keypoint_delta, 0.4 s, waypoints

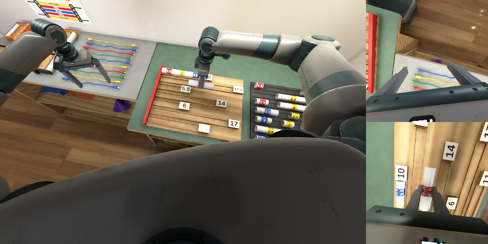R 101 640 489, 1 100 0, -20 0 -98, 32. L -445 586 453, 0 100 0, -98 0 -21, 128. Base. Head -12 68. Camera 1533, 0 93 38, 100 0 0

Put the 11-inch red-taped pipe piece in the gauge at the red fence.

R351508571496499491500499511 L500500500 B500500500 E501500
